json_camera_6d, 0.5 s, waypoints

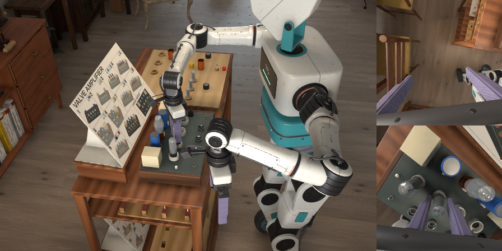R -46 39 1688, 4 76 65, -33 -60 73, 38. L 86 215 1259, 4 76 65, -13 -64 76, 128. Base. Camera 1233, -4 -76 -65
{"right": {"position": [-0.046, 0.039, 1.688], "rotation": [-0.941, 0.249, -0.228, -0.334, -0.601, 0.726], "gripper": 0.038}, "left": {"position": [0.086, 0.215, 1.259], "rotation": [-0.991, 0.113, -0.069, -0.125, -0.642, 0.756], "gripper": 0.128}, "base": [0.000, 0.000, 0.000]}

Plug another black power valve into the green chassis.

{"right": {"position": [-0.051, -0.058, 1.622], "rotation": [-0.943, 0.244, -0.226, -0.330, -0.602, 0.727], "gripper": 0.038}, "left": {"position": [0.086, 0.215, 1.259], "rotation": [-0.991, 0.113, -0.069, -0.125, -0.642, 0.756], "gripper": 0.128}, "base": [0.000, 0.000, 0.000]}
